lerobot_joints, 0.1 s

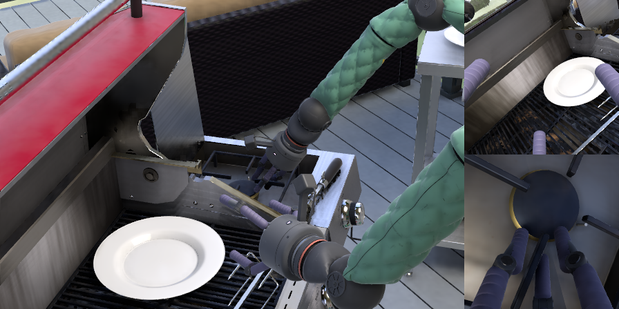R joints 15 42 28 73 91 -8 6, 699 -285 130, 54 0 -84, 73 -50 47, 30. L joints 34 2 25 112 97 60 28, 552 279 452, 82 -56 -13, -56 -83 3, 102. Torso joints 320. Camera 238 1169 1145, 29 -80 -52, -95 -32 -5
{"right_j1.pos": 14.8, "right_j2.pos": 41.7, "right_j3.pos": 27.6, "right_j4.pos": 73.5, "right_j5.pos": 91.1, "right_j6.pos": -7.8, "right_j7.pos": 5.6, "right_grip.pos": 30, "left_j1.pos": 33.6, "left_j2.pos": 2.4, "left_j3.pos": 24.6, "left_j4.pos": 111.7, "left_j5.pos": 97.0, "left_j6.pos": 59.8, "left_j7.pos": 28.1, "left_grip.pos": 100, "t1.pos": 320.0}

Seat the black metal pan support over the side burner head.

{"right_j1.pos": 14.7, "right_j2.pos": 41.3, "right_j3.pos": 27.3, "right_j4.pos": 74.1, "right_j5.pos": 91.3, "right_j6.pos": -7.9, "right_j7.pos": 5.4, "right_grip.pos": 30, "left_j1.pos": 33.6, "left_j2.pos": 2.4, "left_j3.pos": 24.6, "left_j4.pos": 111.7, "left_j5.pos": 97.0, "left_j6.pos": 59.8, "left_j7.pos": 28.1, "left_grip.pos": 100, "t1.pos": 320.0}
